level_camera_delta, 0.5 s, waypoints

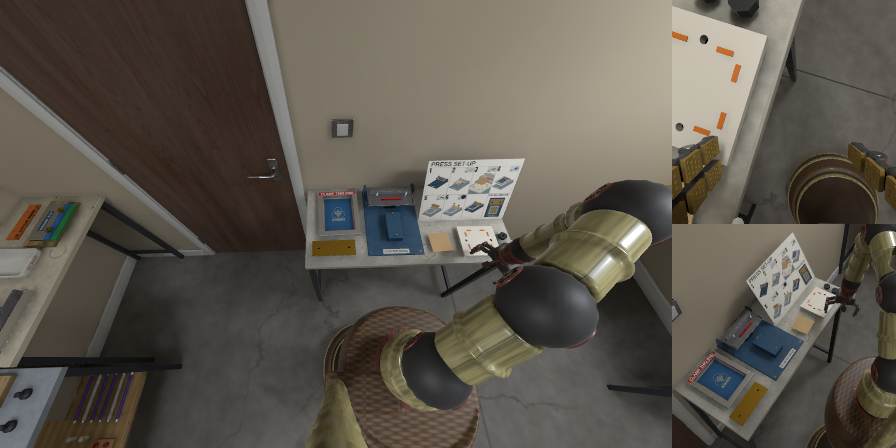R 631 995 342, 9 99 13, 37 9 -92, 132. Base. Camera 1898, 0 87 49, 100 0 0

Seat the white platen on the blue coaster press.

R543476594528473448500 B500500500
